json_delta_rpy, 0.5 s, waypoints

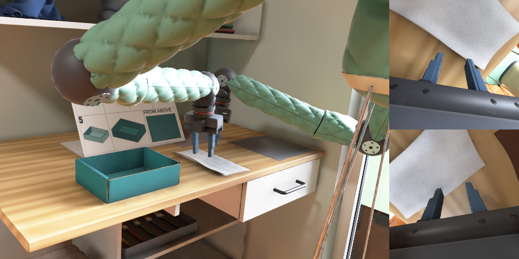R 691 -216 859, 6 11 -99, 86 -51 0, 42. L 622 -83 860, 2 -13 -99, -97 -23 1, 42. Base. Camera -84 812 1221, 62 -74 -25, -75 -65 7

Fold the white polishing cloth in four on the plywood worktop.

{"right": {"position": {"x": -39.0, "y": 4.6, "z": -12.8}, "rotation": {"roll": 1.1, "pitch": -0.9, "yaw": 18.3}, "grip": 0.41}, "left": {"position": {"x": 28.7, "y": -23.8, "z": -12.0}, "rotation": {"roll": -1.5, "pitch": -1.0, "yaw": -18.8}, "grip": 0.41}, "base": {"forward": -0.1, "left": 0.0, "turn_left": 0.0}}
